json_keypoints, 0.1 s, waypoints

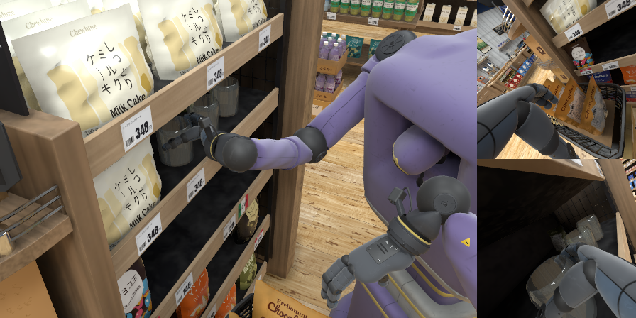R 670 -273 330, 82 -50 -29, -51 -86 2, 83, tips 16 -16 102, 26 88 106, 7 88 106. L 466 189 255, 0 0 -100, -100 0 0, 83, tips 17 11 104, 26 -92 107, 7 -92 107. Camera 799 542 808, -27 -78 -56, -95 32 1
{"right": {"points": [571.8, -212.7, 364.7, 696.4, -228.6, 329.1, 643.6, -316.6, 331.6], "thumb": [16.3, -15.7, 102.0], "index": [26.3, 87.6, 106.0], "middle": [7.2, 87.5, 106.0]}, "left": {"points": [466.0, 189.9, 375.3, 415.0, 189.4, 255.2, 517.6, 189.5, 255.5], "thumb": [16.8, 10.8, 104.2], "index": [26.3, -91.8, 106.6], "middle": [7.2, -91.8, 106.6]}}

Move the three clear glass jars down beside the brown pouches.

{"right": {"points": [571.0, -212.3, 365.7, 693.0, -232.4, 330.1, 645.3, -311.8, 332.5], "thumb": [17.3, 2.8, 105.9], "index": [26.3, 68.4, 106.6], "middle": [7.2, 76.4, 107.1]}, "left": {"points": [467.1, 189.9, 374.9, 415.7, 190.0, 254.9, 518.3, 190.1, 254.8]}}
